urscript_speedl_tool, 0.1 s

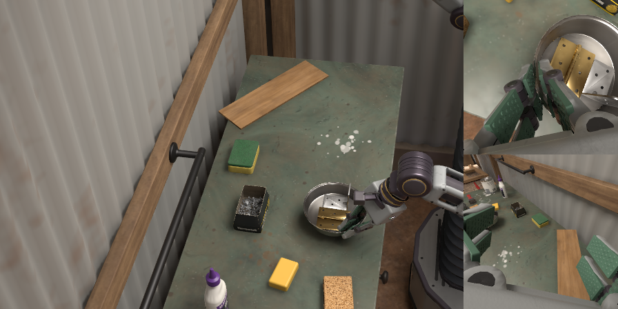R 202 1120 1746, -65 34 -68, -58 35 73, 112. L 170 1381 1143, -53 84 11, -42 -38 83, 8. Camera 1434, -5 70 71, 100 8 0

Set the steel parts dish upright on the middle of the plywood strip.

speedl(in_tool([0.000, 0.000, 0.000, 0.00, 0.00, 0.00]), a=5) # right
rq_move(0) # right
speedl(in_tool([0.038, 0.040, -0.082, 0.00, 0.00, 0.00]), a=5) # left
rq_move(255) # left
